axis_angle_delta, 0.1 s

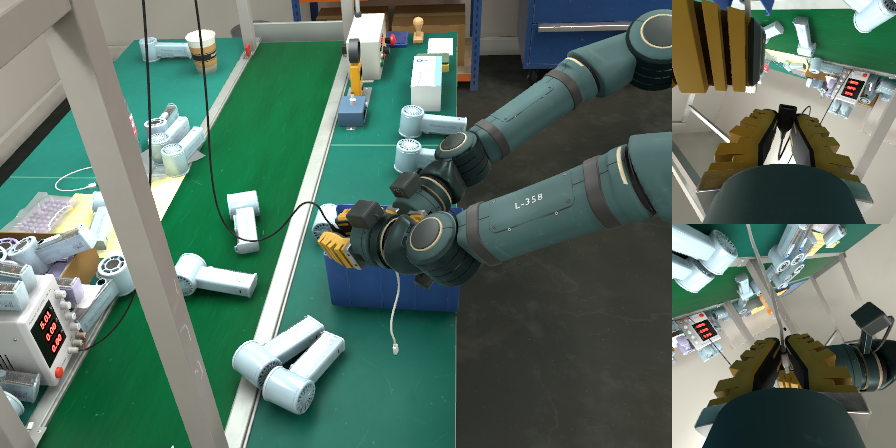R 728 -119 999, 56 78 -28, -69 63 36, 3. L 784 -95 1045, 73 -58 -37, 52 82 -25, 14. Camera 639 628 1629, 16 -78 -61, -99 -14 -8

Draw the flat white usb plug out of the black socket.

right position: -1.2 -2.8 2.9; rotation: -0.57 0.42 -0.71 6.3; gripper: 0.0
left position: 2.1 -0.1 -2.4; rotation: 0.17 0.49 0.86 5.9; gripper: 0.7
